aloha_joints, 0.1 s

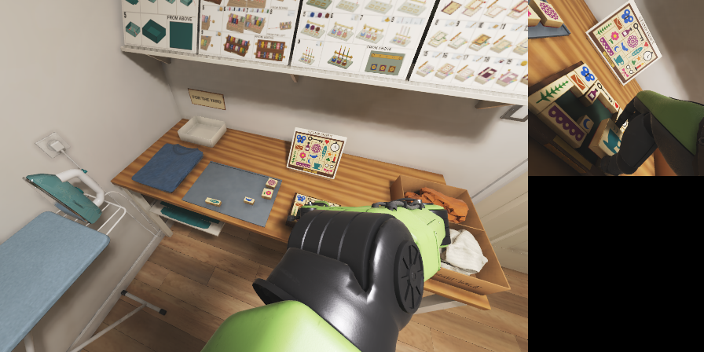R joints -42 51 103 -78 95, 155 -530 85, -32 -16 -93, 31 -95 6, 32, tips 15 13 124, 15 76 125, 6 43 72, -10 40 64. Torso joints 855. Base. Head -52 49. Camera 99 -62 828, 41 -52 -75, -78 -62 0
[-0.738, 0.885, 1.805, -1.365, 1.655, 0.33, 0.015, 0.013, 0.124, 0.015, 0.076, 0.125, 0.006, 0.043, 0.072, -0.010, 0.040, 0.064, 0.855, 0.000, 0.000, 0.000, -0.901, 0.851]

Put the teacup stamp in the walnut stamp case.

[-0.728, 0.869, 1.777, -1.331, 1.650, 0.17, 0.016, 0.016, 0.124, 0.015, 0.074, 0.125, 0.006, 0.043, 0.072, -0.010, 0.040, 0.064, 0.855, 0.000, 0.000, 0.000, -0.898, 0.851]
